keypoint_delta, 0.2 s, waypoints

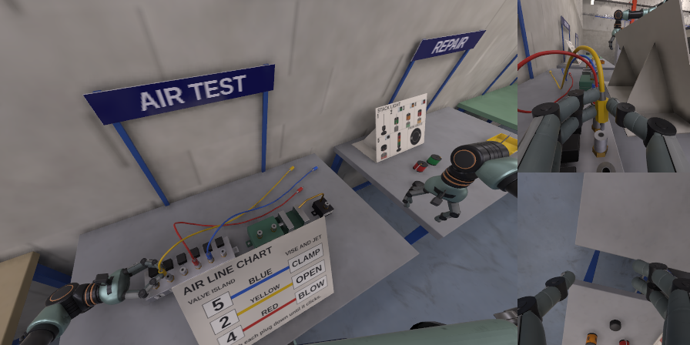R 546 534 338, 8 100 1, -67 5 74, 69, tips 0 -44 146, 12 42 147, -12 42 147. L -302 619 169, 95 0 31, 31 -1 -95, 7, tips 0 11 144, 12 -13 146, -12 -14 147. Base. Camera 739, 0 72 69, 100 0 0

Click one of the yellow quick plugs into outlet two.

R500500500503500497497501504t500500500i500500500m500500500 L500501500498500507503499493t500472483i500522488m500525488 B500500500
